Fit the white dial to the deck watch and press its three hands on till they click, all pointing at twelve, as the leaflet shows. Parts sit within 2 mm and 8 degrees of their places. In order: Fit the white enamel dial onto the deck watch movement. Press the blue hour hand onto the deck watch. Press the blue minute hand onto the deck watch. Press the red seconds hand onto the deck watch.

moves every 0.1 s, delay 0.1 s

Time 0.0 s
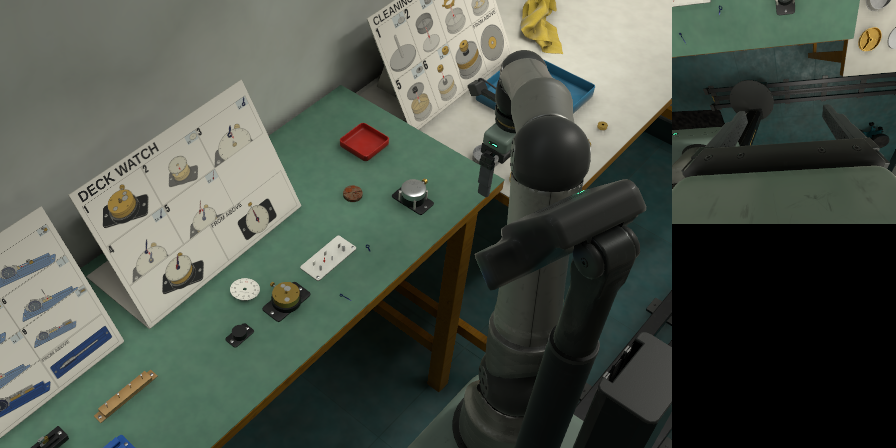C548 R578781533500600500568500574110e568688450

hold
R496501499500499500500
R490504498500498500500
R479508497500496500500
R467511495500493501500
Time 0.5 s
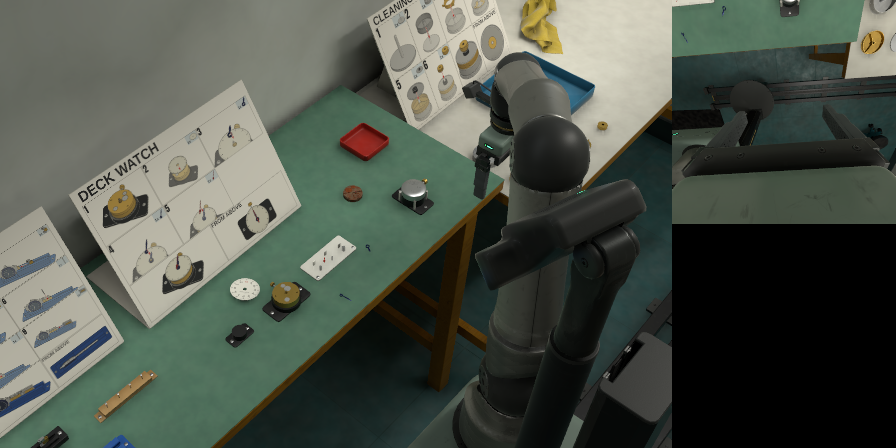C548 R575782533500600500566500575110e568688450

R456515493501490501500
R449518492501486501460
R446519491501484501460
R445519491501482501470
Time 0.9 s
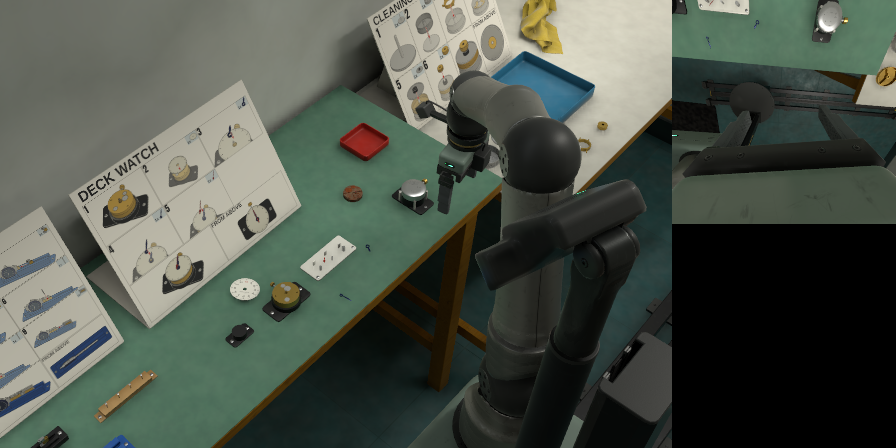C548 R554789529499600501551500586083e565688449

R445519490500481502500
R445519491500480502500
R445519491501479502500
R445519490501478502500
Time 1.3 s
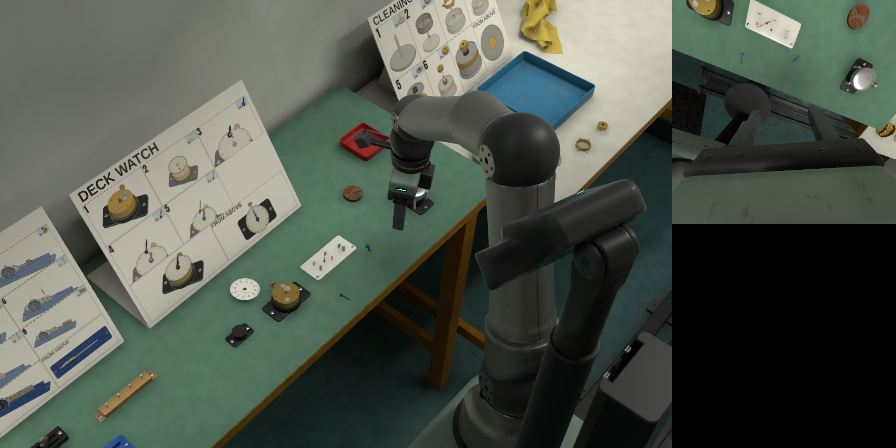C548 R529798525497600501523500597068e559690453

R445519490500477502500
R445519491500477502500
R445519491500477502500
R445519490499477502500
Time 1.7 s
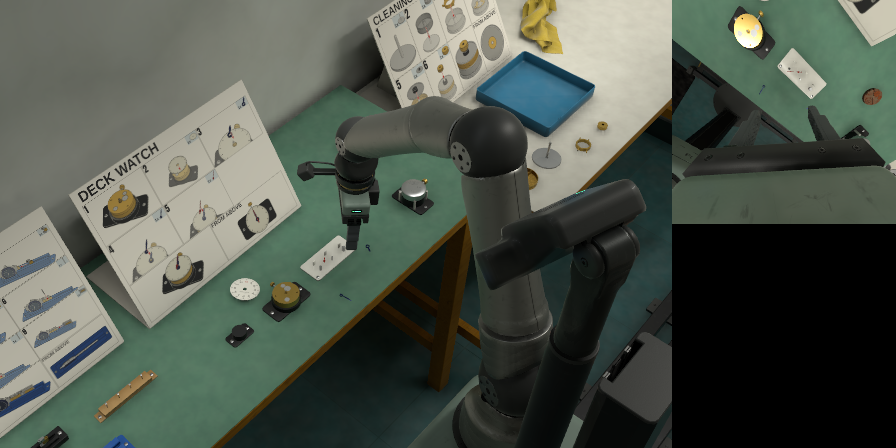C548 R504806521494600499488500599068e551693461

R445519490499478503500
R445520491500478503500
R446519491500479502500
R446519490499481502500
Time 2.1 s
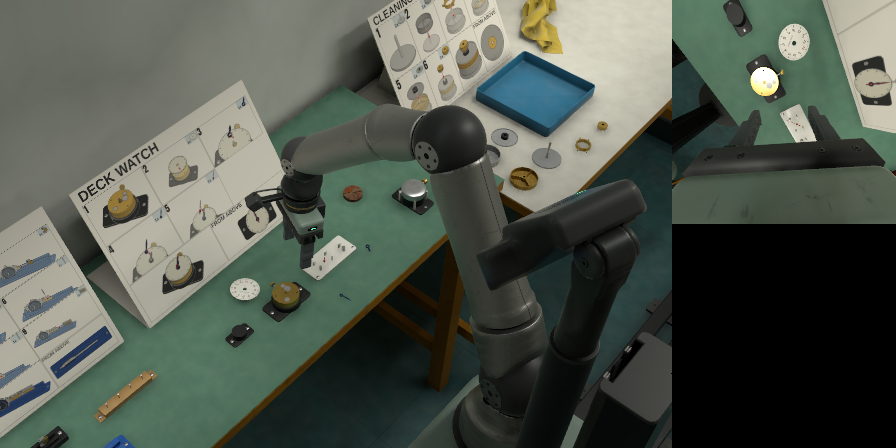C548 R480815516492600496454500589068e540701470

R449518491499483502500
R455517492500485501500
R470513494500485501500
R487509497499483502500
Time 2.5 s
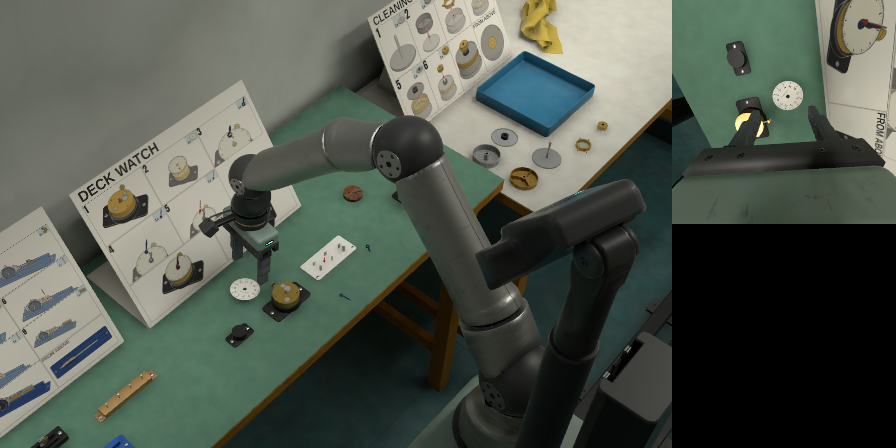C548 R458823512492599492433501574068e527711477

R498507500499487501500
R500507500
R500506499
hold
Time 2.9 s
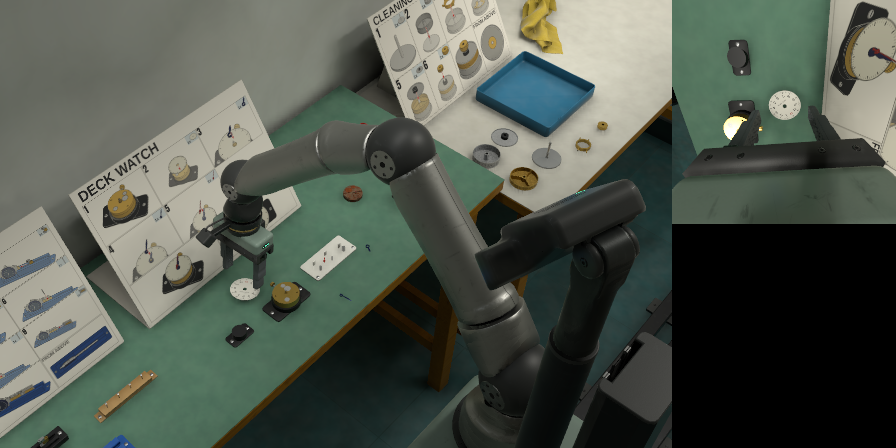C548 R457826512493599490422501563068e525715481

hold
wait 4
R500503501
R500507501
R500513501
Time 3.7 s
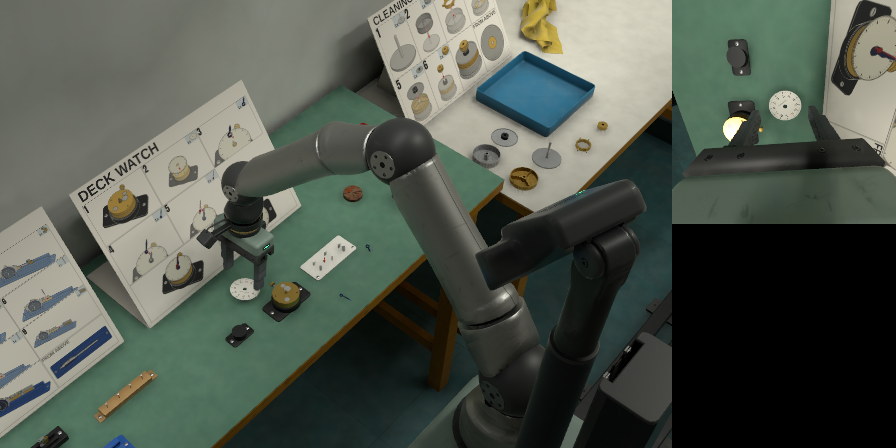C548 R457827512493599490423500563068e525716481

R500518500
R500518500
R499515501501500500500
R500511500
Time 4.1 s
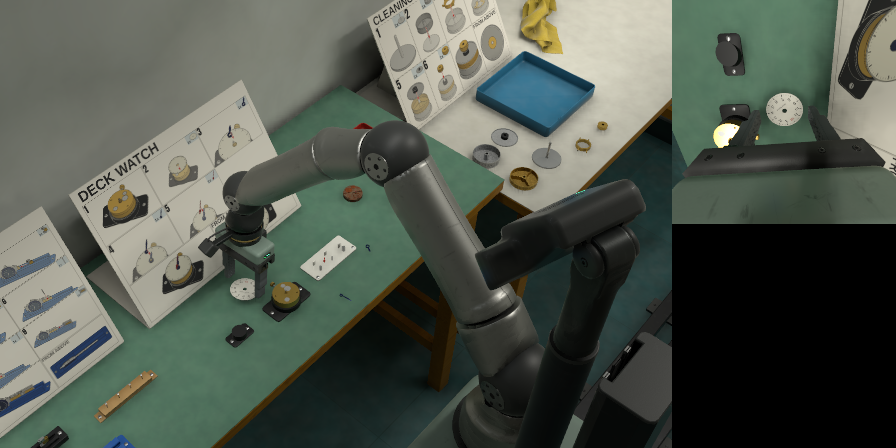C548 R457834512493599490423501563068e523719483

R500507500
R500504500
hold
hold
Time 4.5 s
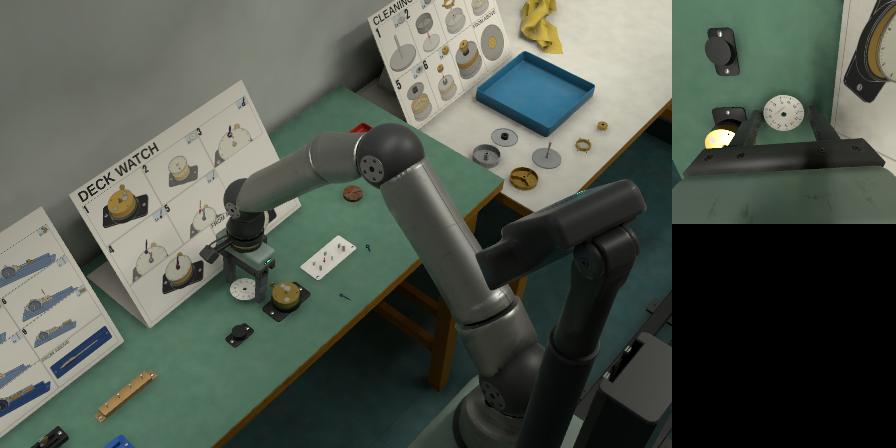C548 R457837513493599491423500563068e521721484

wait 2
R500501499500500500496
hold
R500501500500500500496
hold
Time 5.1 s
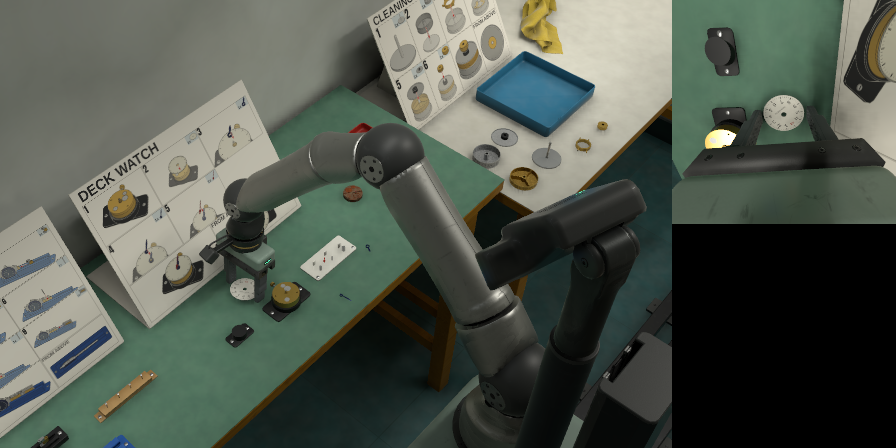C548 R457837513493599491423500563060e521721484

R500501500499500500496
hold
R500501500500500500496
hold
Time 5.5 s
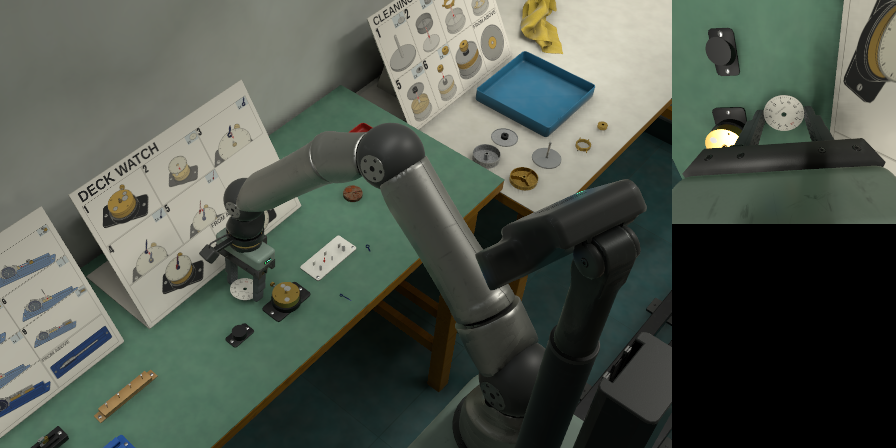C548 R457837513493599491423500563057e521721484

hold
hold
R500495500
R500487500
R499477500
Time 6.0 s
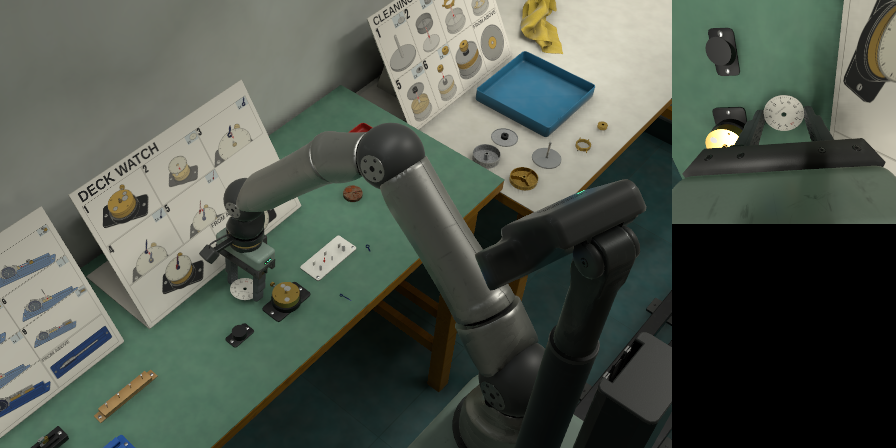C548 R457837513493599491423500563057e522720484

R501471499500497500500
R511474496502484499500
R522481493504470498500
R531490489505461497500
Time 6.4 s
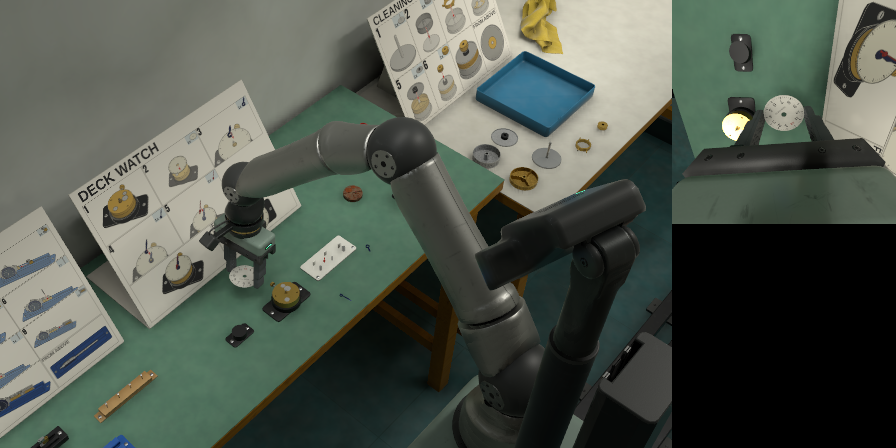C548 R459826512494599492416500554057e526714481

R537497487505458497500
R534501488505463499500
R526503491504472500500
R515505495502482500500
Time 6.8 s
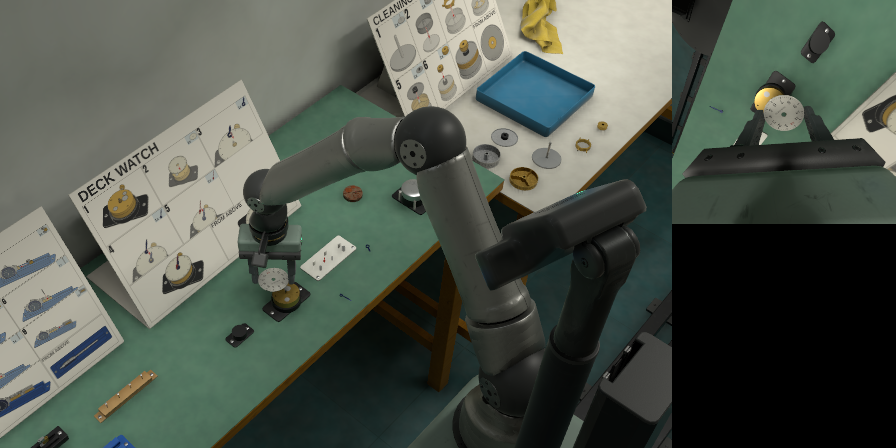C548 R473823507500600498400500498057e536707477

R506507498501490500500
R501509500
R500508500
R500505500
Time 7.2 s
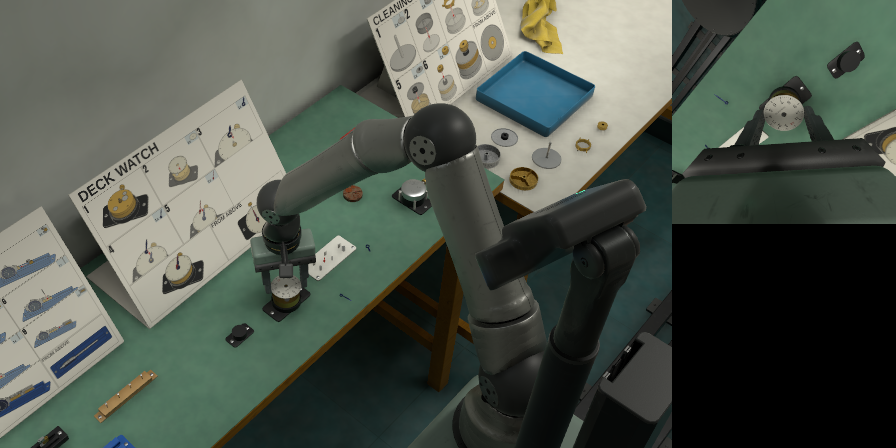C548 R477826505500600501402500479057e537706477

hold
hold
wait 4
R500502500
R499503501
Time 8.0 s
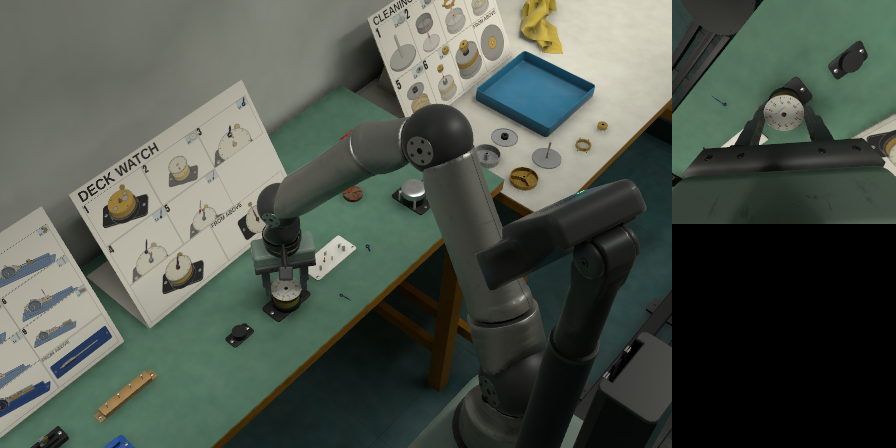C548 R477828505500600501402500480057e537707478

R499504501
R500504500
R500503499
R500503500
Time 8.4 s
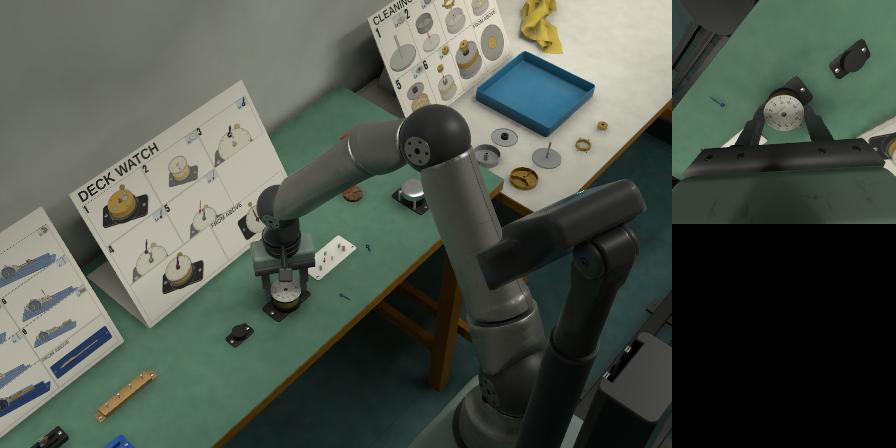C548 R477829506500600501402500480057e536707478

R500503500
R500503500
R500503500
R500502500
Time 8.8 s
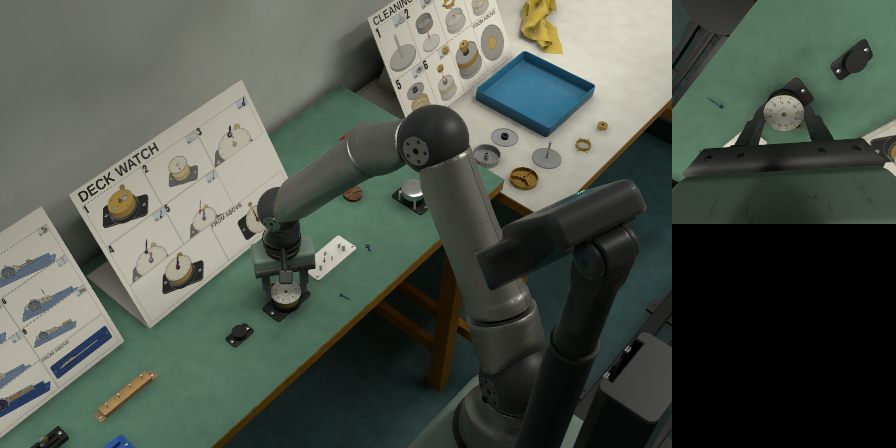C548 R477830505500600501402500480057e536708479

R500502500
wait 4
R500500500
hold
hold
hold
R500500500500500500510
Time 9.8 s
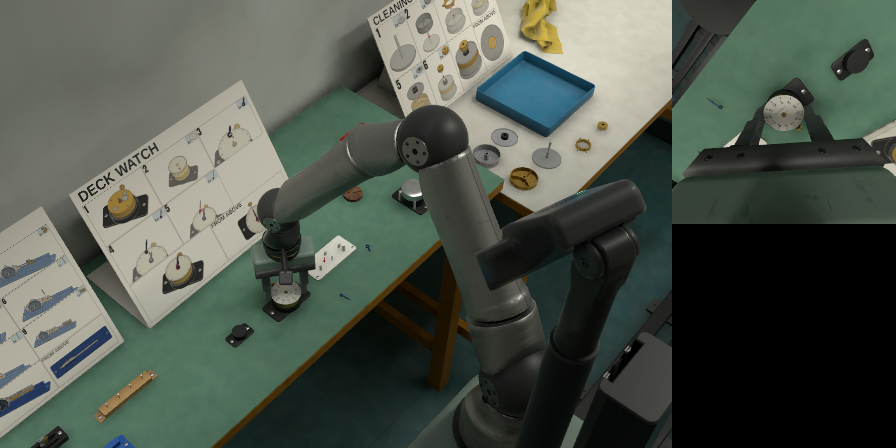C548 R477831505500600501402500480057e535708479

R500500500500500500509
hold
hold
R500498500
R500494500
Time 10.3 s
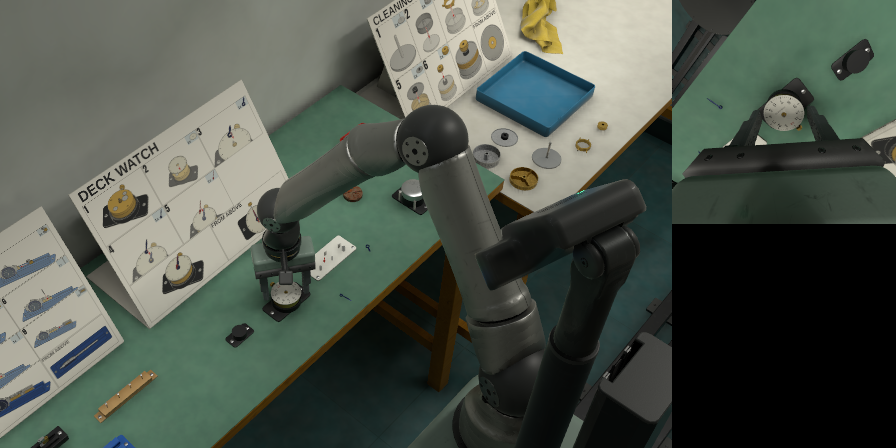C548 R477831505500600501402500480066e535708479

R502488502500501500500
R508482506500506500500
R518482514500510500460
R531490524500510500460
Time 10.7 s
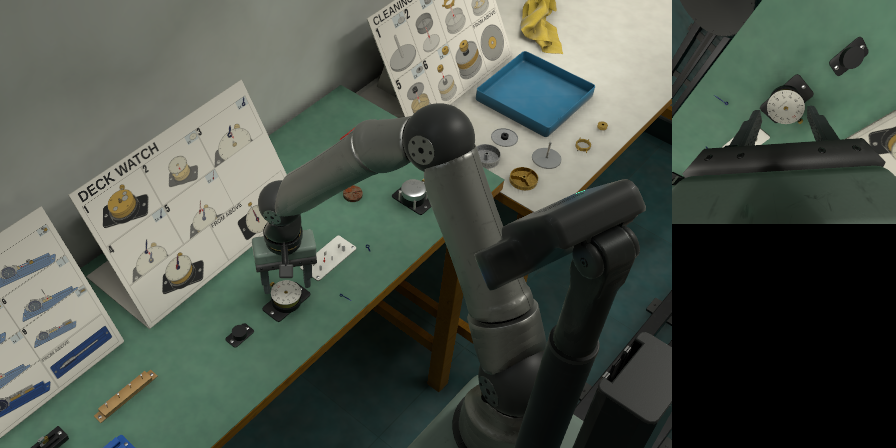C548 R479826507500600501401500484066e538705477

R540498532500508500460
R543500534500508500485
R542500533499508500500
R542500533499507500500
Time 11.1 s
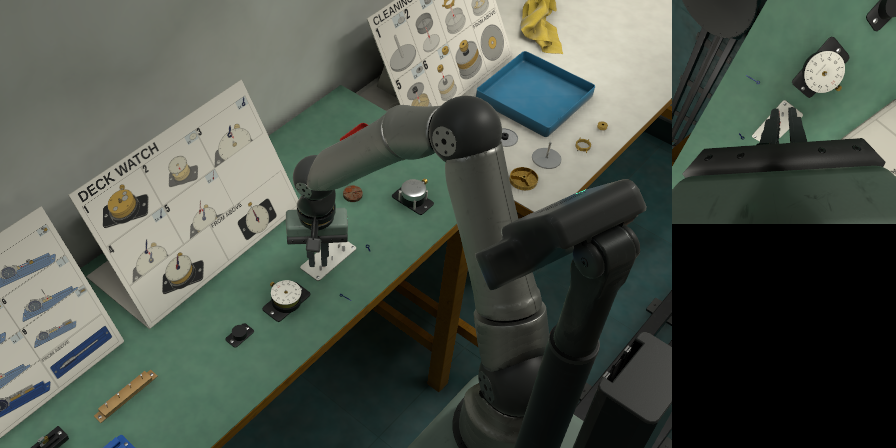C548 R495823519500600501400500498012e548703478

R541500533500506500500
R535500528500505500500
R526501521500504500500
R517505513500504500500
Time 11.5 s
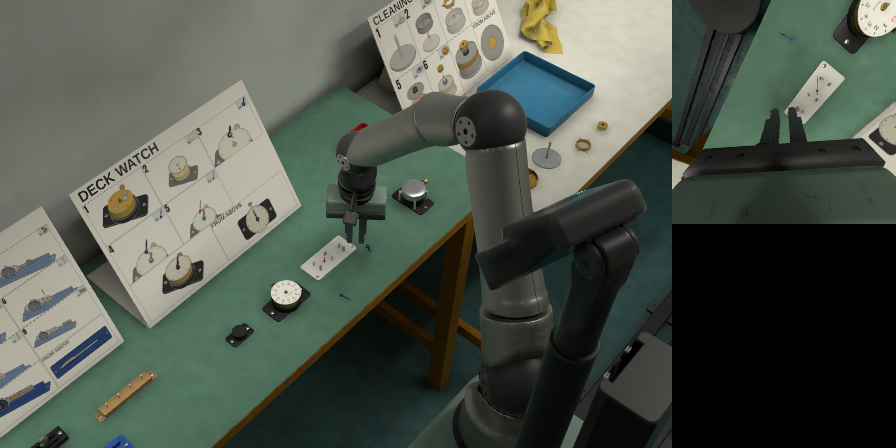C548 R513823533500600500400500507012e557704482

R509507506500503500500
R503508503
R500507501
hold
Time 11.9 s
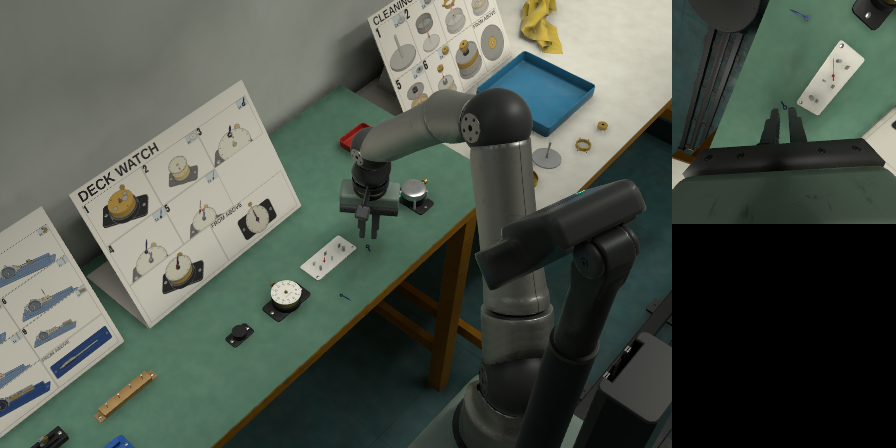C548 R518826537500600500401500511012e558706485

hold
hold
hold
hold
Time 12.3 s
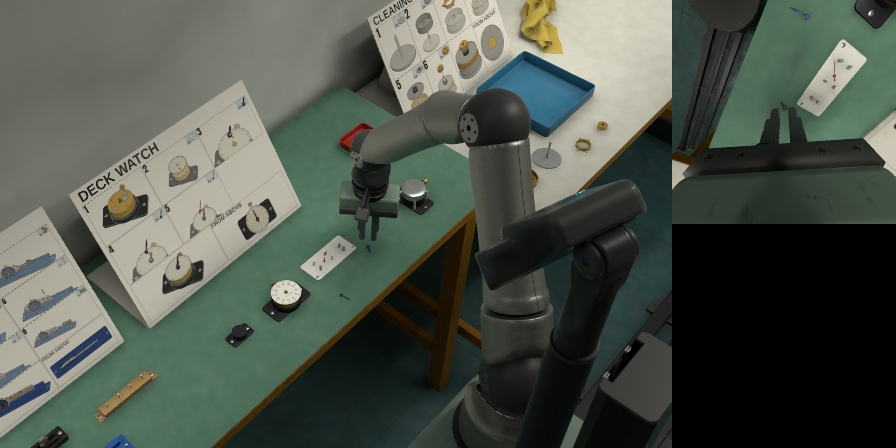C548 R517827537500600500401500511012e558706485

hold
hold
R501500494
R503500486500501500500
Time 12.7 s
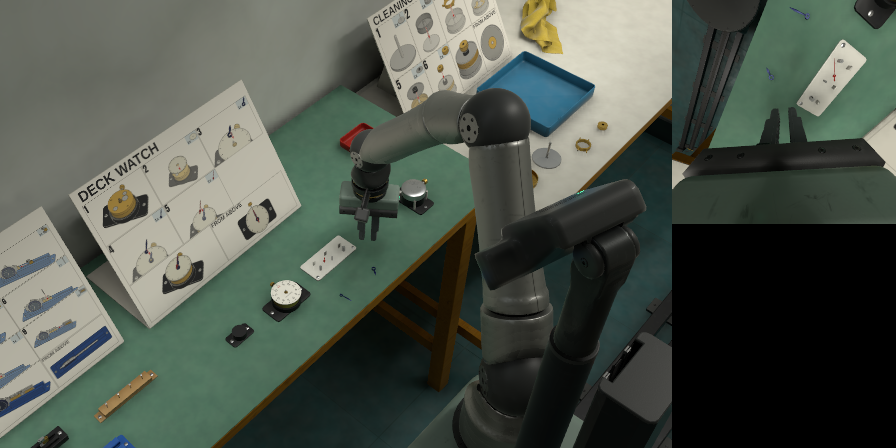C548 R517827537500600500401500511012e558706485

R504499475501502500500
R505499469501503500500
R505500474500503500500
R503501484
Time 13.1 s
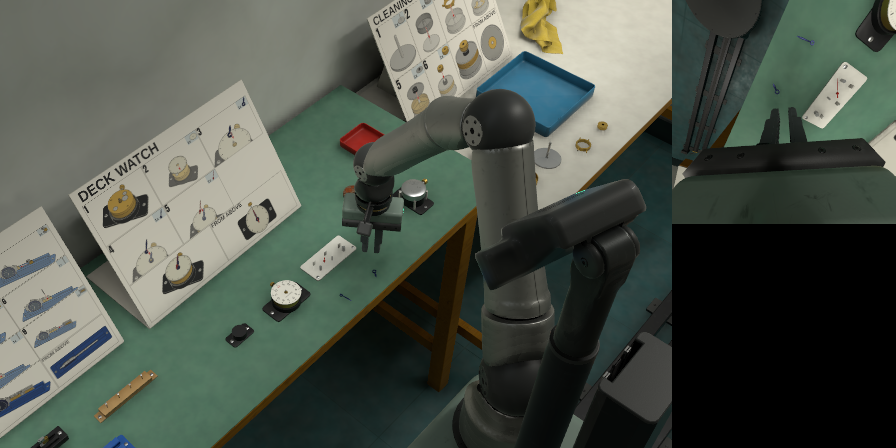C548 R519826527500600501401500514012e558702479

R501501492499501500500
hold
hold
hold
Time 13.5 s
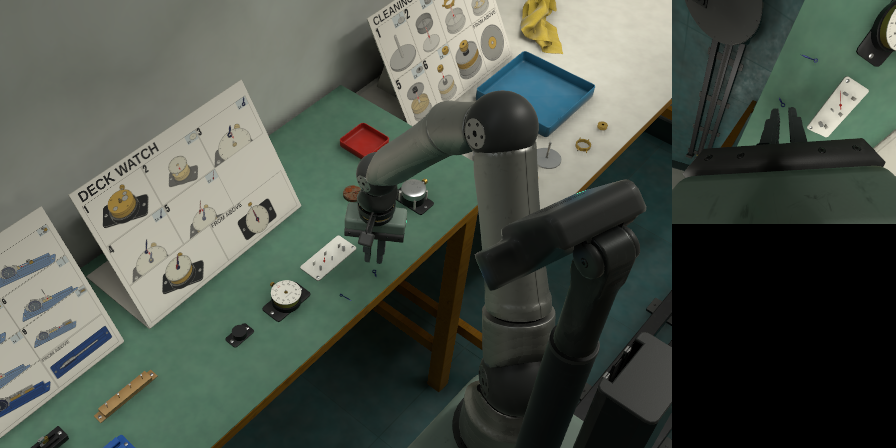C548 R520827523500600500401500516012e558700477

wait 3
R501503501500500500505
R501507503500501500500
R501512505500502500500
R502516506500502500495
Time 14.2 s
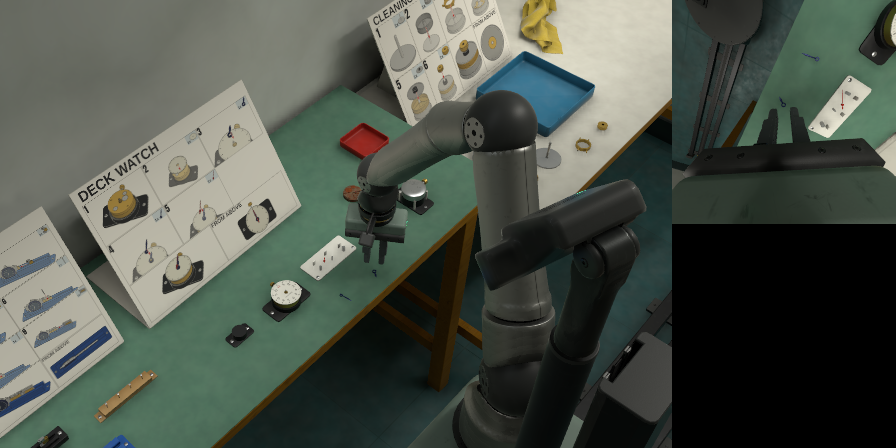C548 R520828523500600500401500517017e558701478

R502515505
R501512502
R500509500
R500507500
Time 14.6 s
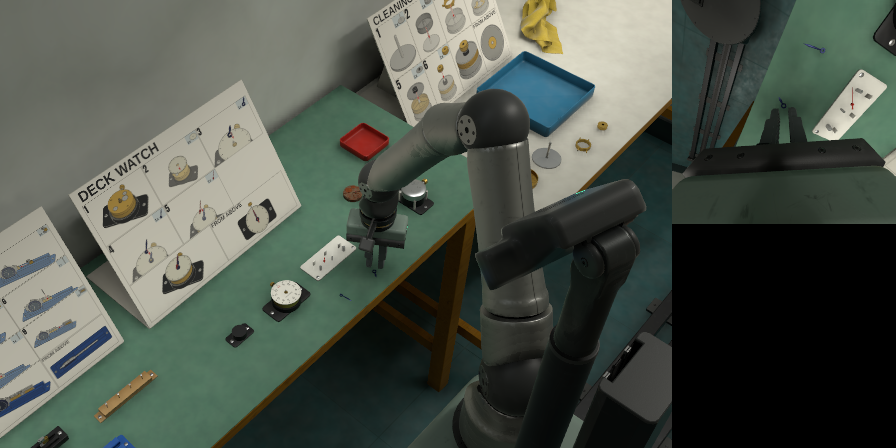C548 R521834525500600500402500519012e557704483

R500505500
R500504500
hold
R500501500
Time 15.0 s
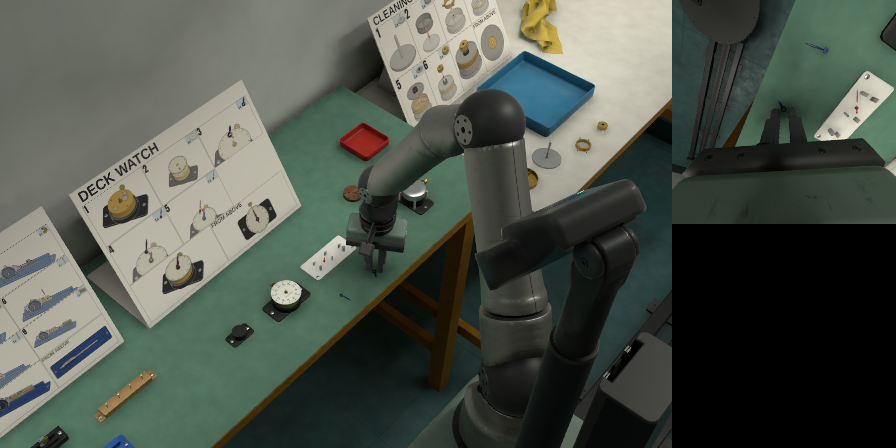C548 R521837525500600500402500518012e556706484

R500501500
hold
hold
hold
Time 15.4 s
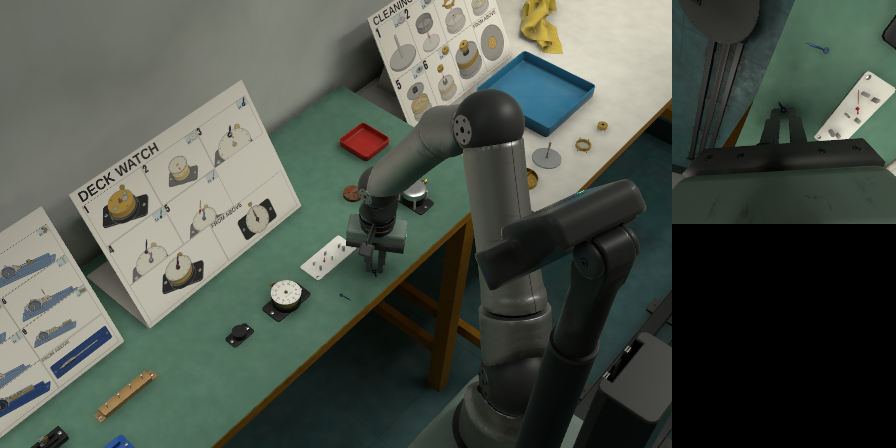C548 R521838525500600500402500519012e556706485

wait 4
R500500500500498500500
hold
hold
hold
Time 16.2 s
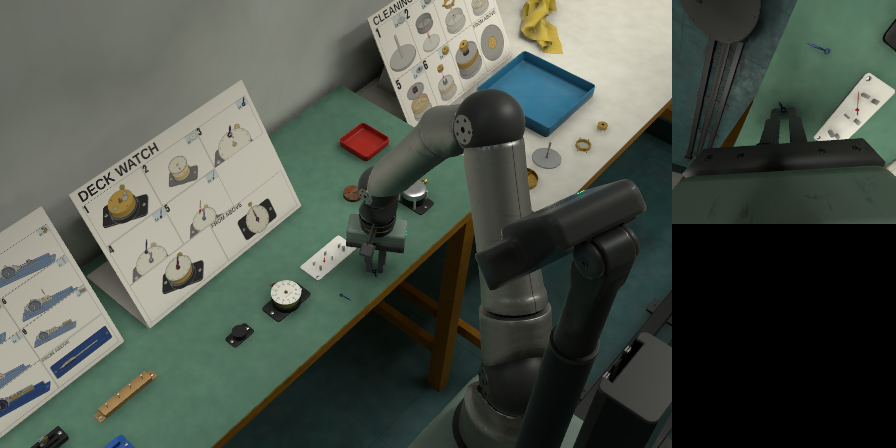C548 R521838525500600500401500517012e556706485

R500500500500500500488
hold
hold
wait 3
R500494500
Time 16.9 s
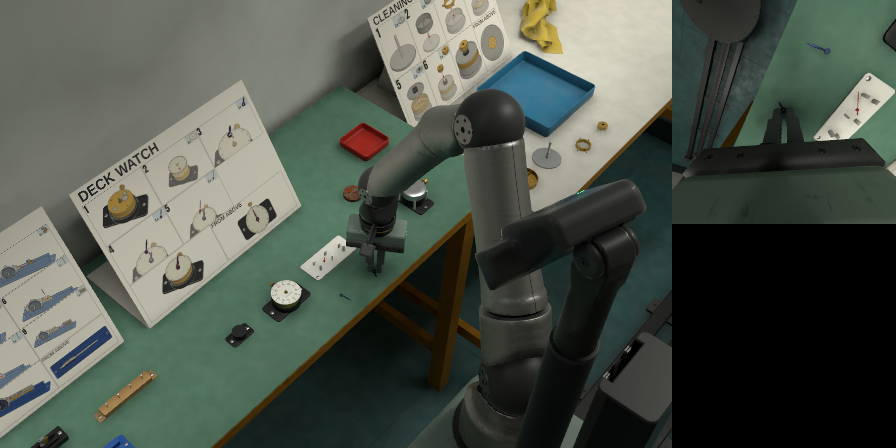C548 R521838525500600500401500517007e556706485

R500487500500503500500
R499481500500517500500
R498480499500532500500
R497483498500542500500
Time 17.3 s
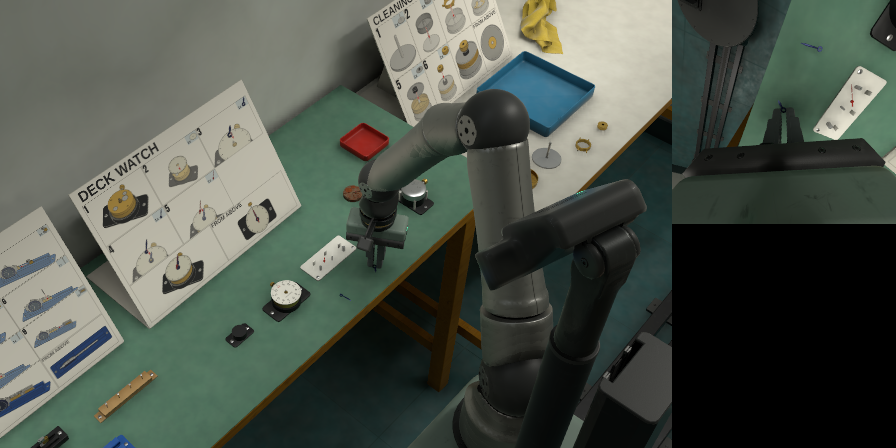C548 R521832525500600500404500528007e556703481

R495487497500546500500
R490488496500546500500
R485488493500546499500
R475492487499547499500
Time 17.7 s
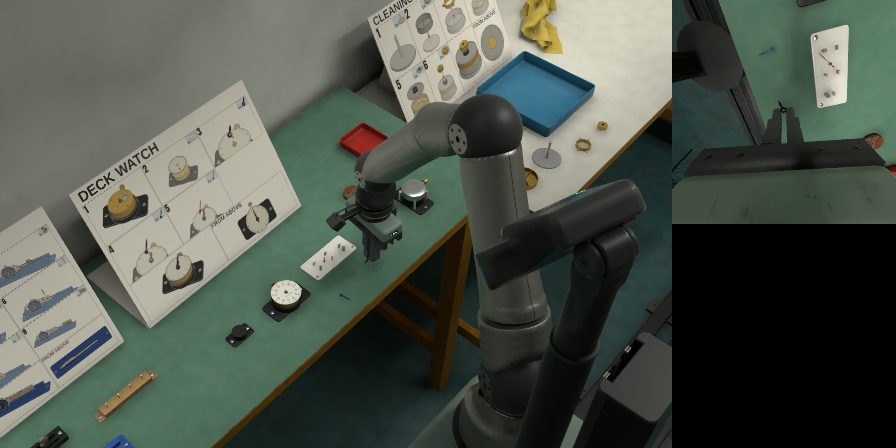C548 R518826524499600501443499582007e552699474

R465496482500547500500
R459498480500547500500
R456499478500548500500
R455501477500548500500
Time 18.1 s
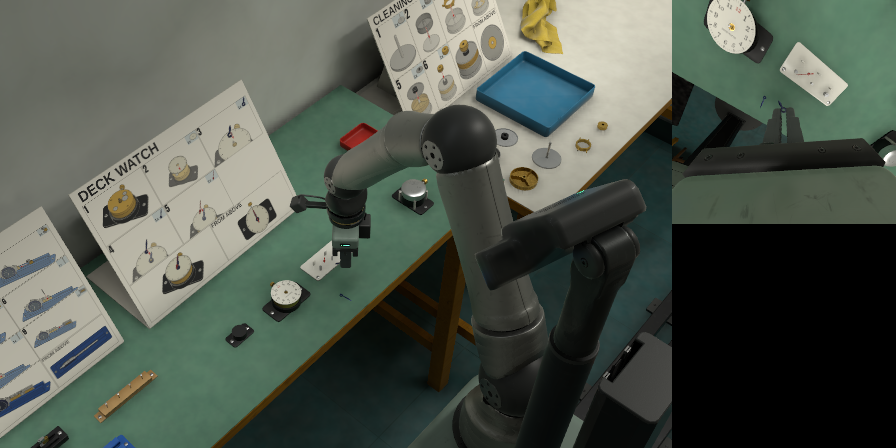C548 R504823517500600500513500599007e541699467

R454501477500546501500
R458501479500539501500
R465501483500531500500
R479503490500524500500
